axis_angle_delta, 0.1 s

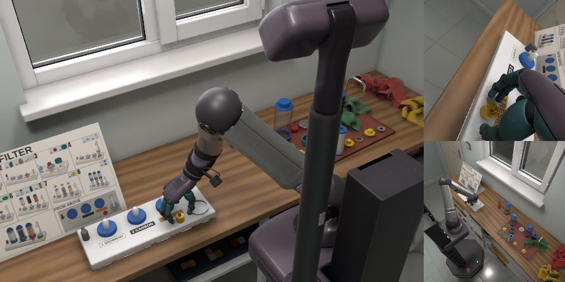R 394 248 858, 0 0 -100, 6 100 -1, 43, tips 15 18 124, 24 76 125, 7 76 125, -10 40 66, -21 39 59. Base. Camera -507 595 1868, 70 -37 -61, -49 -87 -4

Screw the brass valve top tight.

position: 0.0 0.0 0.0; rotation: 0.59 0.03 0.81 0.4; gripper: 4.3; thumb: -0.1 0.0 0.0; index: 0.0 0.0 0.0; ring: 0.0 0.0 0.0; little: 0.0 0.0 -0.1
base: 0.0 0.0 0.0
